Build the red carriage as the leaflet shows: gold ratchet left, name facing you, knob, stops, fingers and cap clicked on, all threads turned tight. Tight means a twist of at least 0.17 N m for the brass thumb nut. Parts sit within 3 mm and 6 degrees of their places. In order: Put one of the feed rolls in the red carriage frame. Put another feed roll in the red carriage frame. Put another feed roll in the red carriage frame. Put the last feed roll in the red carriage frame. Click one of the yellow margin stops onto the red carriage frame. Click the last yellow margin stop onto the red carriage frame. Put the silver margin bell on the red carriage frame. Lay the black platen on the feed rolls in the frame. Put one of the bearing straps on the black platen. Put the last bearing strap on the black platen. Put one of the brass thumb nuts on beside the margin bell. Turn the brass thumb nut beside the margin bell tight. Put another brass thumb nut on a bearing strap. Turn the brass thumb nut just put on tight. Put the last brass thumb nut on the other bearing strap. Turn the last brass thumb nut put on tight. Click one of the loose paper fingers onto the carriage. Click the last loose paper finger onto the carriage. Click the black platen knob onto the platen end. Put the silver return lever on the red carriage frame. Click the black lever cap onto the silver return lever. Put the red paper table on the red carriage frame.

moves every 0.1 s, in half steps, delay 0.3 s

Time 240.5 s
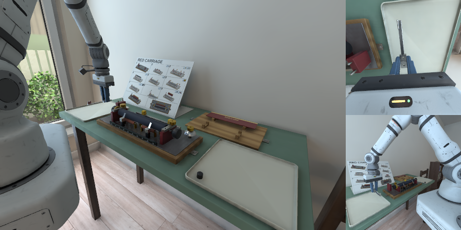C522 R420558447501600500419501559017e421435376

R579482437
R575504439
R563512448
R542522465
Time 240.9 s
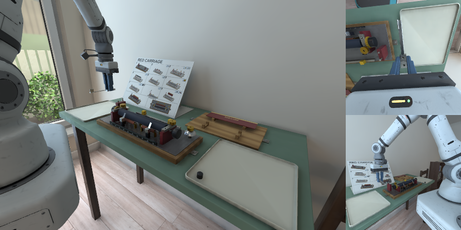C522 R434546436501600500419500559017e426428363

R521524483
R506518495
hold
hold
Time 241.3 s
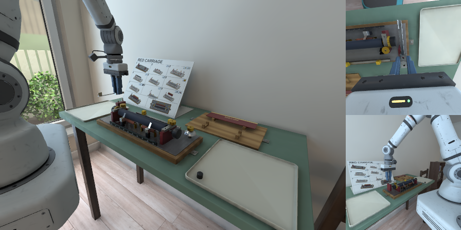C522 R443549428501600500419501559017e429427361

R500500500
hold
hold
R500504500
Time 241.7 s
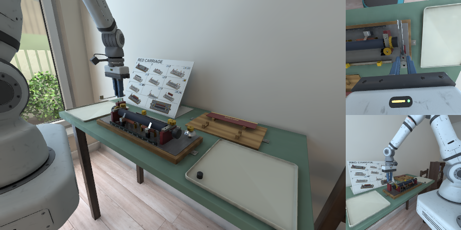C522 R443551428501600500419501559017e430427361

R500510500
R498514499
R498514499
hold
hold
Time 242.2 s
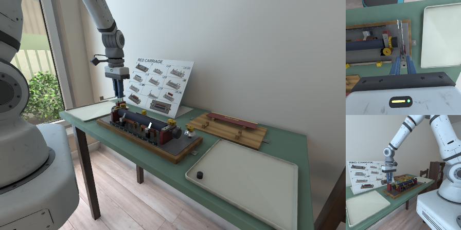C522 R443552428501600500419501559017e430428362

hold
R500506500
R500512500
R500516500
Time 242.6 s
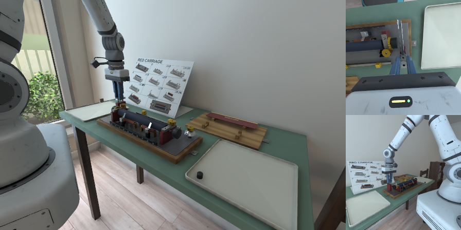C522 R443553428501600500419501559017e430428363

R500514500
R500510500
hold
hold
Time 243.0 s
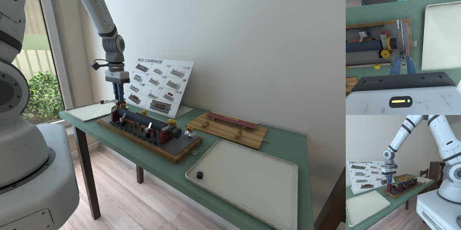C522 R443556428501600500419501559017e430429365

R501500498499500502511
hold
hold
hold
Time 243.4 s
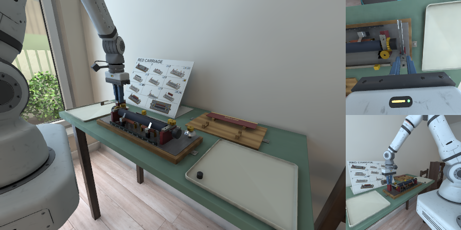C522 R443557428501600500419501559018e430430365

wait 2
R501482498500502500500
R505464494500508500500
R521458476503528500500
R540466455500546500500
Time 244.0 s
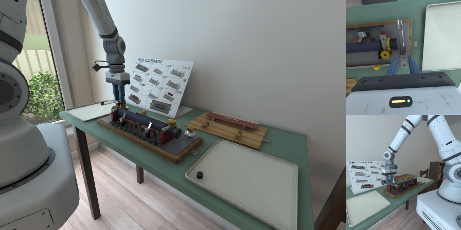C522 R443557428500600499419501559028e430429365

R554476440500558500500
R558482434500560500500
R560488432500562500500
R561492431498562499500
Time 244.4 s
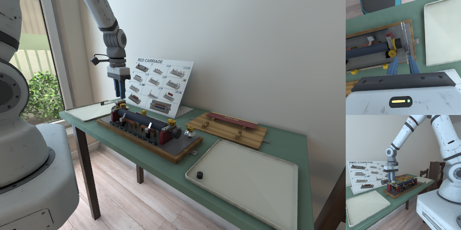C522 R449549422500600500434500575028e432425355

R561494431498562499500
R560496432498560499500
R560496432500560500500
R560498432498560499500
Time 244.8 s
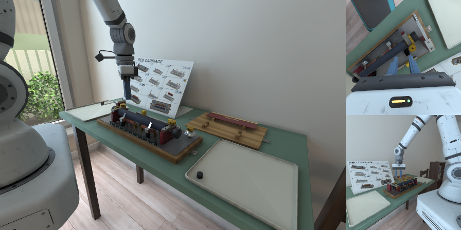C522 R461547408500600500472500596028e434422346

R561496431498562499500
R561498431498562499500
R561500431500562500500
R560500432498560499500
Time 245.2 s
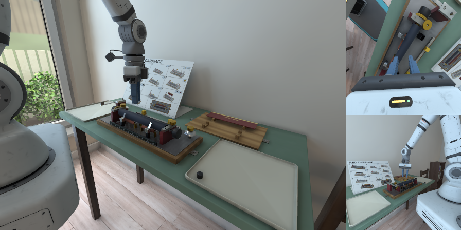C522 R472546394500600499514500599028e436421339

R560500432498560499500
R560500432498562499500
R561504431500562500500
R561506431498562499500
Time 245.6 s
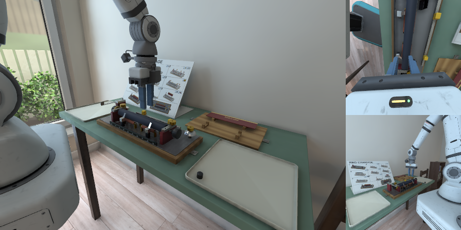C522 R484546380500600499554501584028e438420334

R561508434498560499500
R561510434498560499500
R561512434500560500500
R560516432498562499500
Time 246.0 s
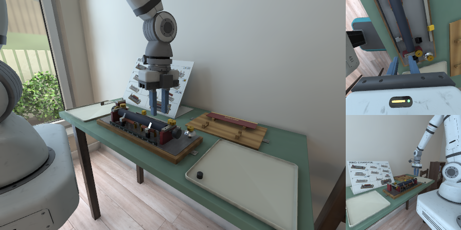C522 R496547366499600499585501553028e443421332

R558522434498562499500
R557528435498562499500
R555536439500562500500
R551544443498560499500
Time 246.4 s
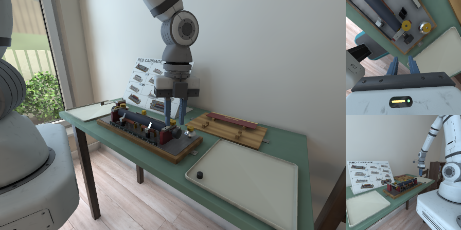C522 R508550353499600499599501513028e451423329

R543558450498560499500
R535566461498558499500
R522562474500550500500
R510550487500538500500
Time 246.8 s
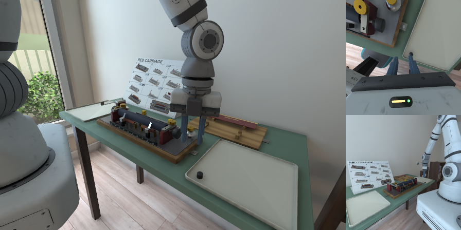C522 R520559340499600499594501466028e463427327

R502528497500520500500
hold
R500500500
R498498499498500499500
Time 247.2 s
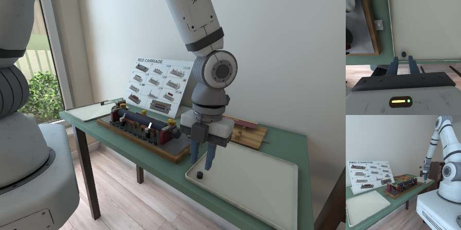C522 R523569336499600500581501442028e473433327

hold
R500500500500500500500
R500508500
R500520500
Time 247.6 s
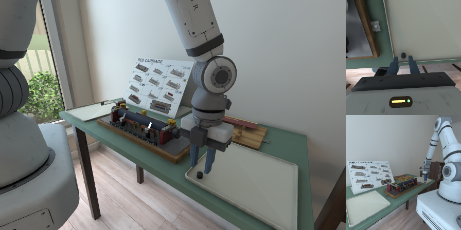C522 R523570336499600499581500441028e473433327

R500528500
R500528500
R500522500
hold
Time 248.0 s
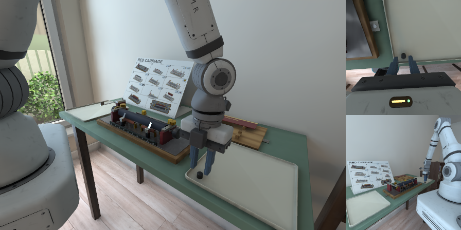C522 R523572336499600499581501441028e476434328

hold
hold
R498500499500500500472
hold
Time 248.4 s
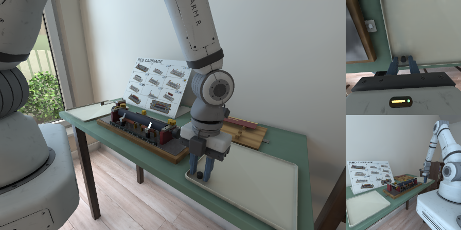C522 R523576336499600499581501441028e478436328

hold
hold
hold
hold
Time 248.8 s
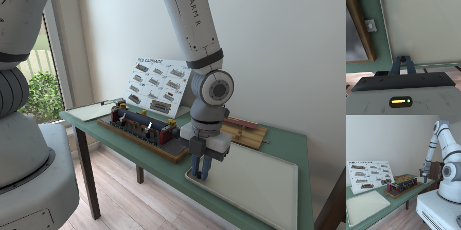C522 R523576336499600499581501441016e478436328

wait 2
R500482500500498500500
R499460502500496500500
R493432510500486500500
R484418521500478500500
R470414540500472500500
R454422553500470500500
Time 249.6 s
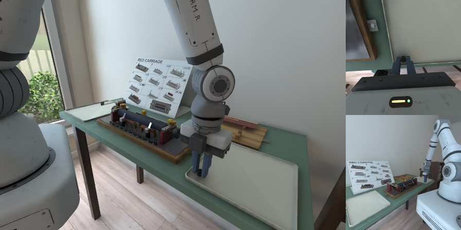C522 R522571336499600499582501443015e472432327

R443436567500468500500
R437448575500468500500
R432462582502470501500
R433472584502470501500
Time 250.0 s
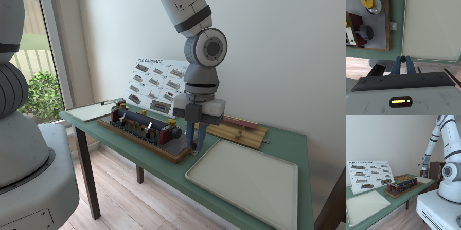C522 R516555345500600499592500460015e455424329

R431480586502470501500
R430484588502468501500
R427490588502468501500
R427494588502468501500
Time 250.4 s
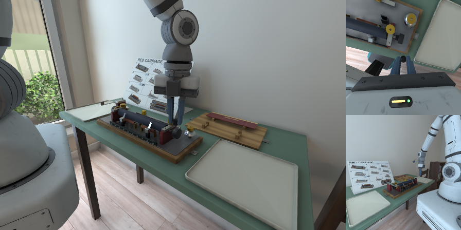C522 R501547363500600499599500483015e444421331

R430498588502470501500
R430498588502470501500
R429500589502470501500
R429502589502468501500
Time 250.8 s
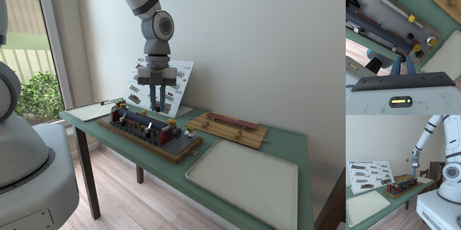C522 R488545378500600499600500503015e439420335

R429502589500468500500
R429502589499470502500
R429502589502470501500
R429504589502470501500
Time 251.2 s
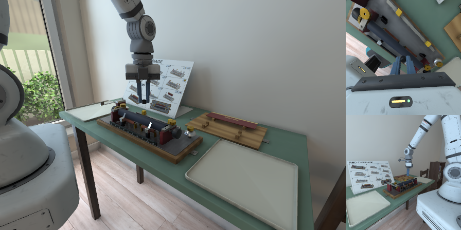C522 R474545396500600499597500524015e436421342

R429506589502468501500
R429508589500470503500
R432510582502472501500
R442510572502474501500
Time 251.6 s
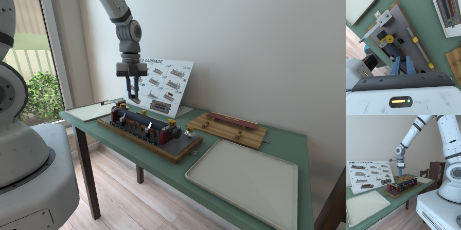C522 R460545413501600498590500544015e434424351

R459516550502482501500
R478522529500490500500
R493518510500496500500
R498506503
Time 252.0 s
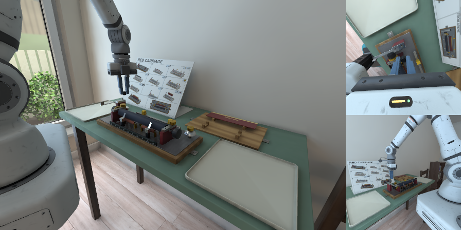C522 R448547429500600499580500561015e431428361

hold
hold
R500506500
R500512497
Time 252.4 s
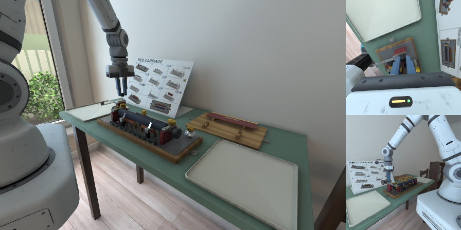C522 R446550431500600499578501563015e431429364

R500516497
R500512500
R500508500
hold
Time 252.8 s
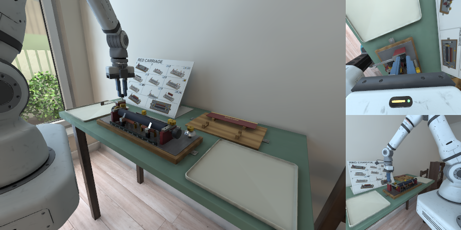C522 R446552431500600499578501563015e431429365

hold
hold
R500508500
R500518500
R500524500
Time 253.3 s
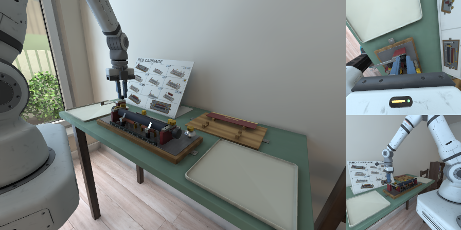C522 R446553431500600499578501563015e431430365

R500528500
R500530500
hold
hold
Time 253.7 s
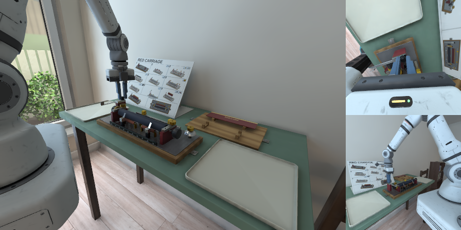C522 R446554431501600499578500563016e432430366

hold
R500508500
R500498500
R500496500
hold
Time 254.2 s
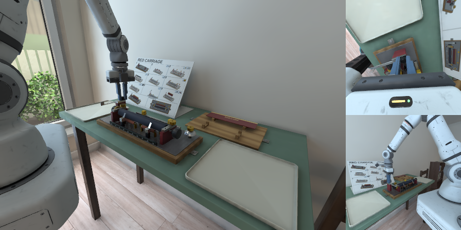C522 R446555431500600499578500563015e432431367

hold
R500496500500500500511
hold
hold
hold
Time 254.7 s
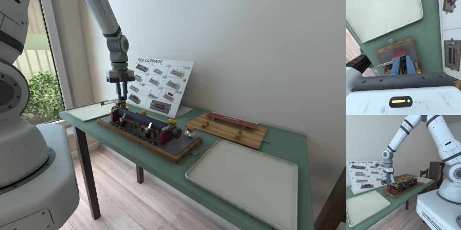C522 R446555431500600499578501563015e432430366

hold
hold
hold
hold
R503484500
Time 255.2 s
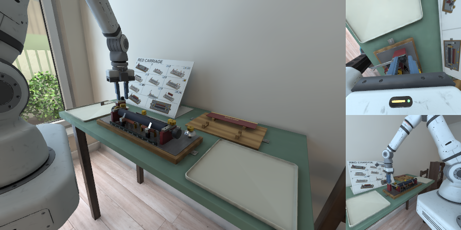C522 R446555431500600499578500563026e432430366

R508470499
R532470497500498500500
R560480498500496500510
R590490498500494500500
R604492496500494500518
R610496494500494500500
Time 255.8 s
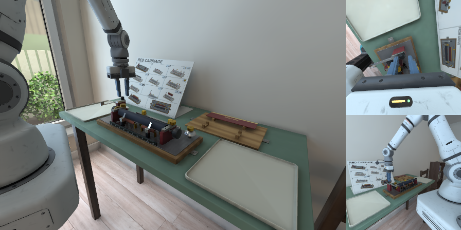C522 R450550430500600499577500563026e433429363

R612496495500494500509
R612498495500494500500
R610498494501494498509
R610498494501494498500
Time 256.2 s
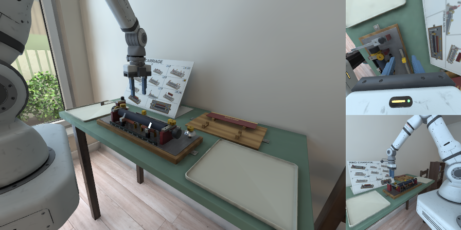C522 R471549430500600499575501567050e443431364

R610498494500494497509
R612500495498494499500
R611500497500494500509
R612500495500494500500
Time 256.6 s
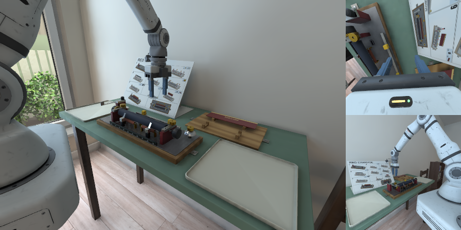C522 R493548429500600499572501570067e453435365

R610502494501494498504
R610504494501494498500
R609506496501494498500
R610508494498494499500
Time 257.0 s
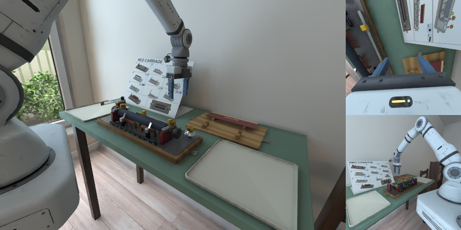C522 R515548427499600499569501573084e465442367

R609512496498494499500
R609516496500494500500
R609522496501494498500
R608530495501494498500
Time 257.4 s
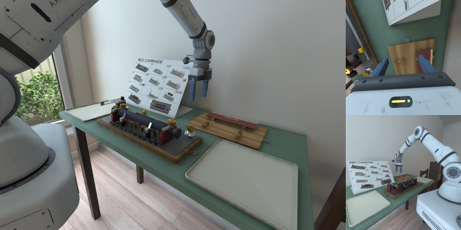C522 R537550426500600499565501576084e478453369

R602538495501494498500
R588552497500494500500
R572562498500494500500
R544560499
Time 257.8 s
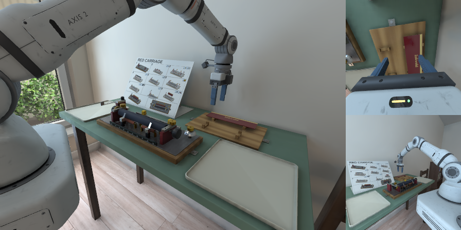C522 R559555425500600499562501578084e491470371

R521548499501496498500
R506524499
hold
hold
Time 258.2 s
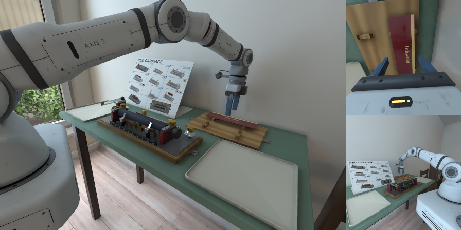C522 R572567425499600499559501580084e499485373

hold
hold
hold
R499510502
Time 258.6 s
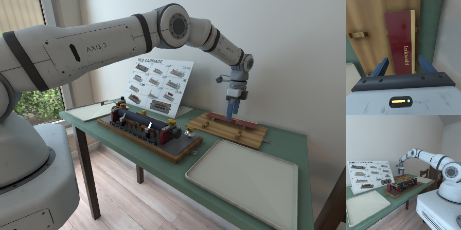C522 R572569425500600499559501581084e499486373

R499520502
R499528502
R499524502
R499520502
R500518500
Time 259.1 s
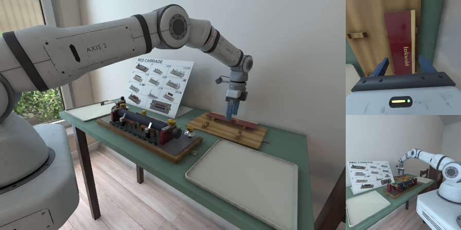C522 R572571425500600499559501581084e499487373

hold
R500504500
hold
R500500500500500500460
